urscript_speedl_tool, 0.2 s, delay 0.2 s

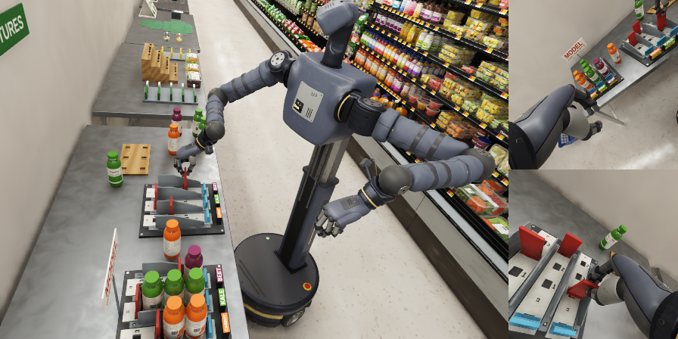R -154 795 1010, 0 100 -2, -100 0 -8, 3, tips 14 37 125, 24 54 126, 7 56 125, -10 43 56, -22 42 51. L 302 603 589, 1 100 1, 99 -1 16, 18, tips 15 -30 124, 24 -64 125, 6 -63 125, -10 -41 66, -21 -39 59. Base. Camera 921, 9 59 80, 99 -16 0

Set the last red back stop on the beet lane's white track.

speedl(in_tool([-0.001, 0.001, 0.011, 0.00, 0.00, 0.00]), a=5) # right
rq_move(255) # right
set_thumb([0.000, 0.000, 0.000]) # right
set_index([0.000, 0.000, 0.000]) # right
set_middle([0.000, 0.000, 0.000]) # right
set_ring([0.000, 0.000, 0.000]) # right
set_little([0.000, 0.000, 0.000]) # right
speedl(in_tool([0.000, 0.000, 0.000, 0.00, 0.00, 0.00]), a=5) # left
rq_move(206) # left
set_thumb([0.000, 0.000, 0.000]) # left
set_index([0.000, 0.000, 0.000]) # left
set_middle([0.000, 0.000, 0.000]) # left
set_ring([0.000, 0.000, 0.000]) # left
set_little([0.000, 0.000, 0.000]) # left
set_base([0.000, 0.000, 0.00])
